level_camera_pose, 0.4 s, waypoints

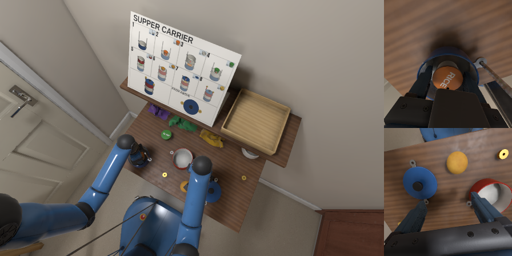R 50 919 149, 0 100 0, -88 0 47, 94. L -272 999 265, 0 100 -1, 45 -1 -89, 65. Base. Camera 1037, 2 92 40, 100 -2 0
R512730287500600500412500547094 L432750316500600499545499411065 B500500500

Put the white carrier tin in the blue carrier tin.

L432740316500600500545499411073
